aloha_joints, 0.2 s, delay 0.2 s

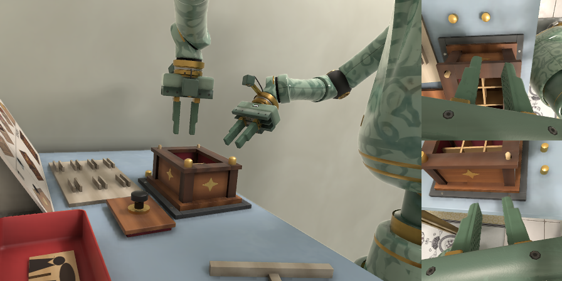R joints 52 27 -80 102 64 -41 6, 416 69 99, 20 76 -62, 97 -25 0, 26. L joints 88 30 -104 86 110 -86 37, 504 156 121, 0 0 -100, -72 -70 0, 26. Torso joints 377. Base. Camera 100 756 231, 48 -86 -18, -86 -50 9
[1.543, 0.521, -1.813, 1.506, 1.924, -1.502, 0.647, 0.24, 0.900, 0.465, -1.397, 1.775, 1.124, -0.720, 0.099, 0.24, 0.377, 0.000, 0.000, 0.000]

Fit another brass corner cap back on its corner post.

[1.389, 0.353, -1.779, 1.151, 1.844, -1.402, 0.459, 0.24, 0.900, 0.465, -1.398, 1.775, 1.125, -0.719, 0.097, 0.24, 0.377, 0.000, 0.000, 0.000]
